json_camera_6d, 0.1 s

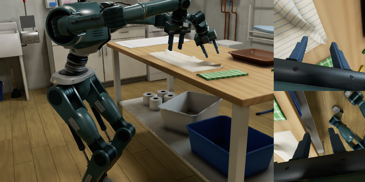R 175 -201 1357, -6 84 54, -92 17 -36, 40. L 406 -204 1602, 45 83 34, 87 -31 -39, 50. Camera 944, -5 -95 -31
{"right": {"position": [0.175, -0.201, 1.357], "rotation": [0.394, 0.520, -0.758, -0.917, 0.173, -0.359], "gripper": 0.040}, "left": {"position": [0.406, -0.204, 1.602], "rotation": [0.220, -0.467, 0.856, 0.867, -0.308, -0.391], "gripper": 0.050}}

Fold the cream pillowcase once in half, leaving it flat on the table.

{"right": {"position": [0.175, -0.201, 1.357], "rotation": [0.395, 0.520, -0.758, -0.917, 0.173, -0.359], "gripper": 0.040}, "left": {"position": [0.410, -0.200, 1.595], "rotation": [0.077, -0.445, 0.892, 0.872, -0.403, -0.276], "gripper": 0.050}}
